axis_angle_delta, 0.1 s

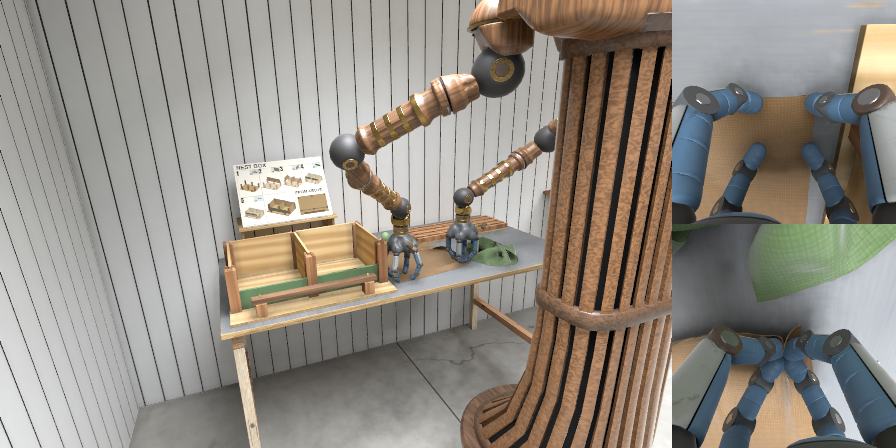R 519 13 15, 0 0 -100, -69 72 0, 2, tips 0 -12 173, 11 1 172, 1 9 172, -9 -1 171. L 496 313 19, 0 0 -100, -69 72 0, 68, tips 0 43 179, 44 0 179, 0 -44 179, -44 0 179. Base. Camera -762 952 683, 92 -27 -30, -30 -95 -7

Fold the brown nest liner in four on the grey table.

right position: 0.0 0.0 -0.3; rotation: 0.19 0.92 0.34 0.1; gripper: 0.0; thumb: 0.0 1.8 -1.3; index: -2.7 0.0 -2.1; middle: -0.1 -2.7 -2.1; ring: 2.6 0.2 -2.0
left position: 0.0 0.0 -0.4; rotation: 0.18 -0.98 0.09 0.2; gripper: 3.7; thumb: 0.0 -1.5 -0.6; index: -2.1 0.0 -0.8; middle: 0.0 2.1 -0.8; ring: 2.1 0.0 -0.8
base: 0.0 0.0 0.0
